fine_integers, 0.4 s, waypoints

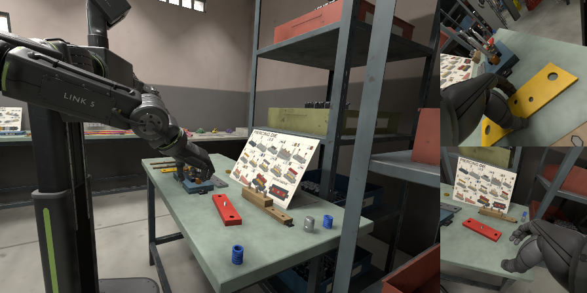R 399 -334 201, -8 43 -90, 98 19 0, 39, tips 12 14 105, 20 65 105, 5 65 105, -8 33 55, -18 33 50. L 292 387 11, 0 0 -100, -37 93 0, 51, tips 12 -4 104, 19 -67 105, 5 -67 104, -8 -34 53, -17 -33 47. Base. Camera 416 -846 372, 9 98 -18, 100 -9 4
39920,-33365,20105,-17642,-21317,-4054,3877,1224,1352,10458,1988,6470,10538,528,6508,10530,-846,3341,5517,-1812,3327,4955,29246,38724,1129,5917,-30824,50,5059,1168,-418,10449,1919,-6748,10480,493,-6726,10442,-808,-3358,5290,-1725,-3275,4744,0,0,0

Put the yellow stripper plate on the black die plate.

40237,-33090,20085,-17652,-21313,-4007,3839,1232,1343,10458,1987,6452,10532,524,6583,10524,-849,3332,5514,-1760,3339,4887,29294,38965,1982,5804,-30889,206,3611,1554,-4370,9538,1827,-4792,10167,504,-5139,10050,-804,-3352,5004,-1744,-3328,4453,14,26,-12
